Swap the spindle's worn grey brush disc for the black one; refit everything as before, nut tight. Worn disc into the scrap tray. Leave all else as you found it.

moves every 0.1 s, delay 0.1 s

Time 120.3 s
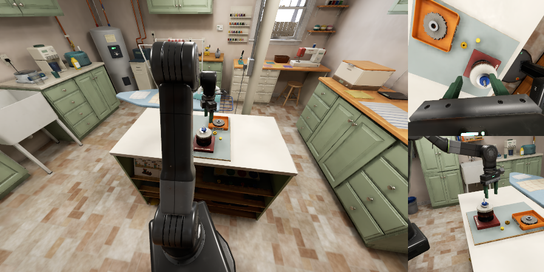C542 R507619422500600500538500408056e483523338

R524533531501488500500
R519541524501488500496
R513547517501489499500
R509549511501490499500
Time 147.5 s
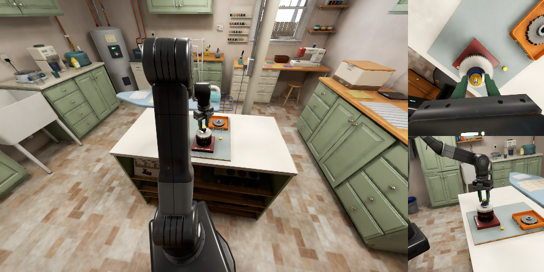C542 R498629411500600500569500572039e480521334

R500499498500445500500
R500499499500445500500
R500499499500445500500
R500500499500444500500
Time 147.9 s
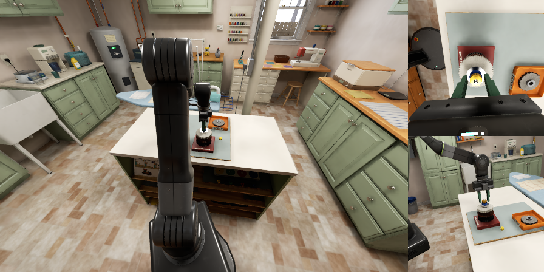C542 R498629411500600500493500600039e480521334

R500500499500444500500
R499499499500445500500
R499499499500445500500
R500499498500445500500
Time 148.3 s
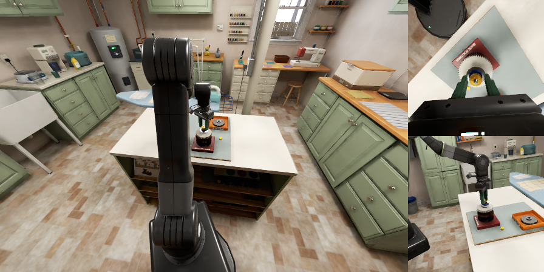C542 R498629411500600500421500562039e480521334

R500499498500445500500
R500499499500445500500
R499499499500444500500
R500499499500444500500
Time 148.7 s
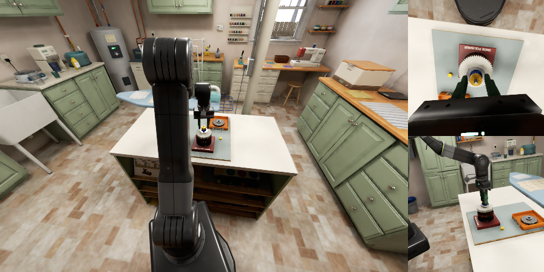C542 R498629411500600500401500483039e480521334

R500499498500445500500
R500499498500445500500
R499499499500445500500
R499499499500445500500
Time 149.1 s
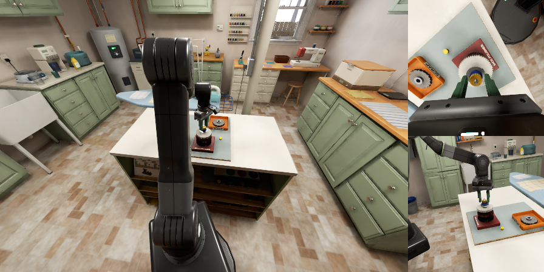C542 R498629411500600500447500415039e480521334

R500500499500445500500
R500500499501444500500
R500499499501444500500
R500499498500445500500
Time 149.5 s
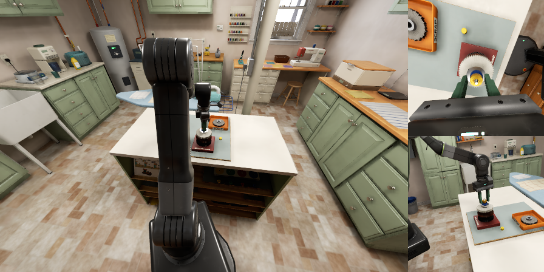C542 R498629411500600500527500404039e480521334

R499499498500445500500
R499499499500445500500
R500499499501446500500
R500499499501463500500
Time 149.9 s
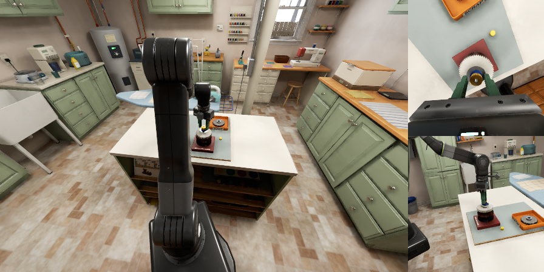C542 R498629411500600500589500455039e480521334

R500499498500486500500
hold
R500499499500500500461
hold
hold
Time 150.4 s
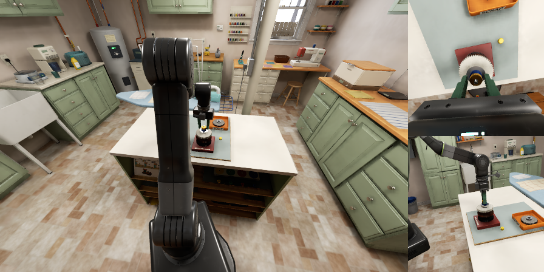C542 R498629411500600500597500477039e480521334

hold
R499500499500502500500
R499500499500519500500
R499500499500541500500
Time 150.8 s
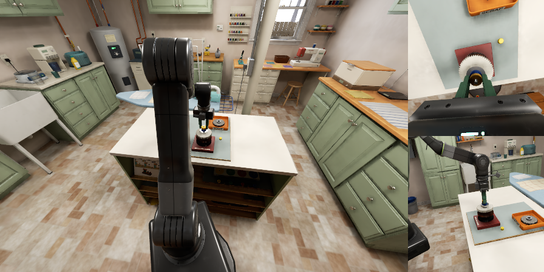C542 R498629411500600500597500476028e480521334

R499500499500552500500
R499500499500555500500
R499500499500555500500
R499500499500555500500
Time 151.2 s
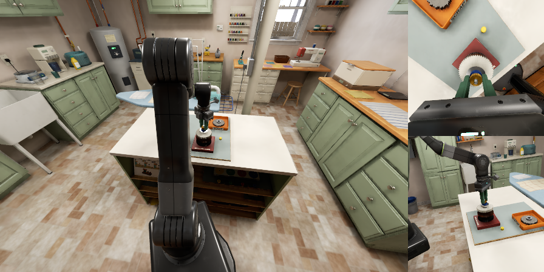C542 R498629411500600500558500419028e480521334

R499500499500555500500
R499500499500556500500
R499500499500556500500
R499500499500555500500
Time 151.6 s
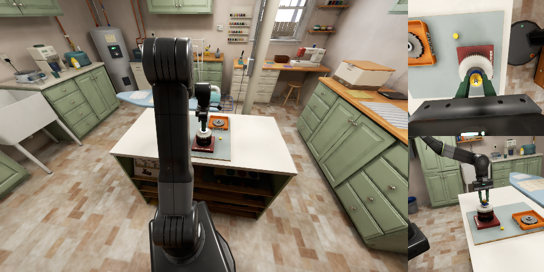C542 R498629411500600500478500402028e480521334

R499500499500555500500
R499500499500555500500
R499500499500555500500
R499500499500556500500
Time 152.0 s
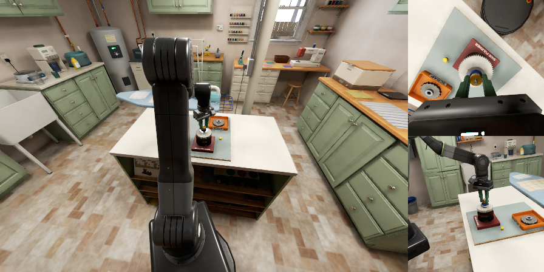C542 R498629411500600500413500450028e480521334

R499500499500556500500
R499500499500555500500
R499500499500555500500
R499500499500556500500
